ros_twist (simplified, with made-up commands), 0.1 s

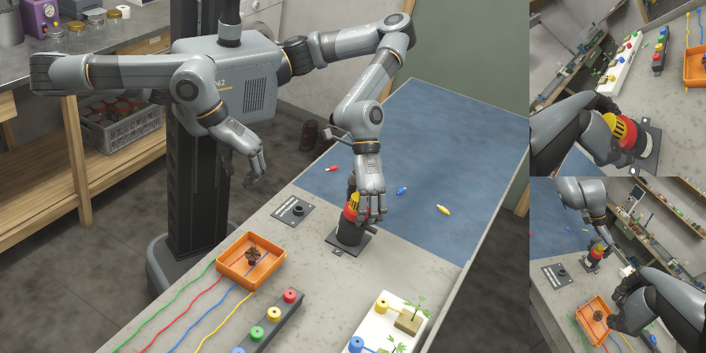R 495 -200 234, 0 0 -100, 71 70 0, 26, tips 17 26 124, 25 68 125, 6 68 124, -15 69 121. L 587 79 104, -1 1 -100, -95 30 1, 64, tips 17 -6 124, 27 -87 125, 6 -87 125, -16 -87 121. Base. Camera 1234 -654 887, -65 46 -60, 51 86 10

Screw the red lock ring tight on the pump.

right_twist: {linear: {x: -0.004, y: 0.001, z: 0.002}, angular: {x: 0.00, y: 0.00, z: 0.00}}
right_gripper: {position: 0.026}
right_thumb: {thumb_x: 0.000, thumb_y: 0.000, thumb_z: 0.000}
right_index: {index_x: 0.000, index_y: 0.000, index_z: 0.000}
right_middle: {middle_x: 0.000, middle_y: 0.000, middle_z: 0.000}
right_ring: {ring_x: 0.000, ring_y: 0.000, ring_z: 0.000}
left_twist: {linear: {x: 0.000, y: 0.000, z: 0.000}, angular: {x: 0.00, y: 0.03, z: 2.07}}
left_gripper: {position: 0.064}
left_thumb: {thumb_x: 0.000, thumb_y: 0.000, thumb_z: 0.000}
left_index: {index_x: 0.000, index_y: 0.000, index_z: 0.000}
left_middle: {middle_x: 0.000, middle_y: 0.000, middle_z: 0.000}
left_ring: {ring_x: 0.000, ring_y: 0.000, ring_z: 0.000}
cmd_vel: {linear: {x: 0.000, y: 0.000}, angular: {z: 0.00}}
